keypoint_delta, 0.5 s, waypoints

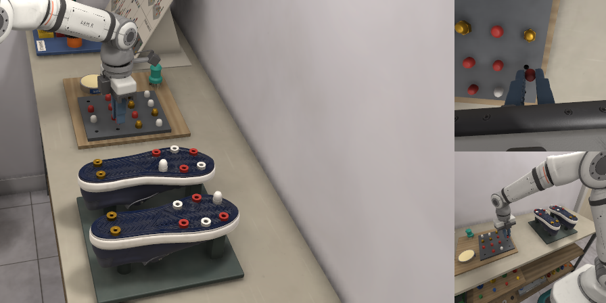R -184 818 1199, 0 100 0, 50 0 -86, 14. Base. Camera 1663, 6 60 80, 100 -10 0

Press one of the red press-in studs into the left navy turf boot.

R587389363506500488492500512
